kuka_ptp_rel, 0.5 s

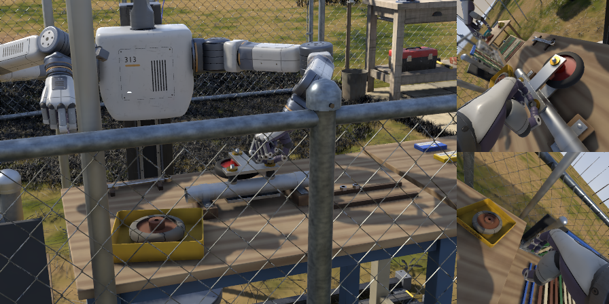R joints 98 47 -80 101 -111 82 -126, 609 -205 223, 0 0 -100, 100 0 0, 45, tips 15 17 124, 24 76 126, 6 77 125, -10 40 66, -21 39 59. L joints 93 51 -96 73 128 -78 -78, 579 275 102, 1 1 -100, 10 99 1, 4, tips 18 -33 106, 18 -60 108, 7 -45 63, -10 -42 56, -22 -41 51. Torso joints 597. Base. Camera 2090 -86 651, -94 16 -31, 17 98 -2

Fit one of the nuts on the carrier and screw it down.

R: PTP_REL {A1 0.31, A2 -0.11, A3 0.14, A4 -0.24, A5 0.29, A6 0.27, A7 -0.20}
R: GRIP(44.5)
L: PTP_REL {A1 2.17, A2 -18.35, A3 -6.52, A4 -18.27, A5 -7.45, A6 -31.04, A7 -54.33}
L: GRIP(0.0)
SET_torso({t1 -3.4})
